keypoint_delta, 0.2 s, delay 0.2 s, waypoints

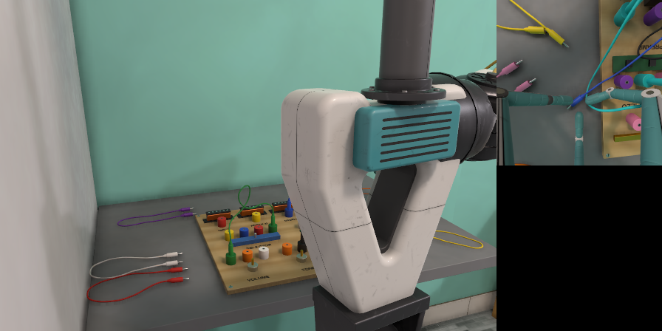R 325 512 1071, -3 99 -13, -96 0 27, 25, tips 0 -19 168, 16 10 167, -17 10 168. Base. Camera 516, 0 31 95, 100 1 0

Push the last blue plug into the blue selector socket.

R505522500489500487491500513t500500500i500500500m499500500 B501500500
